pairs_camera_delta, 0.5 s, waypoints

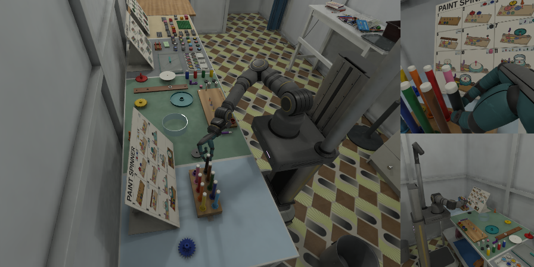R 30 107 896, 14 98 -17, -97 10 -22, 2, tips 13 28 104, 13 49 105, 6 38 54. Base. Camera 858, 5 -67 -74

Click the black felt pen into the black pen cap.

position x=-1 y=+9 z=+10 rotation rx=+0.0 ry=+0.1 rz=+0.0 grip=-2 thumb thumb_x=+2 thumb_y=+20 thumb_z=-8 index index_x=+4 index_y=-20 index_z=-9 middle middle_x=+0 middle_y=+0 middle_z=+0 | base forward=+0 left=+0 turn_left=+0.0
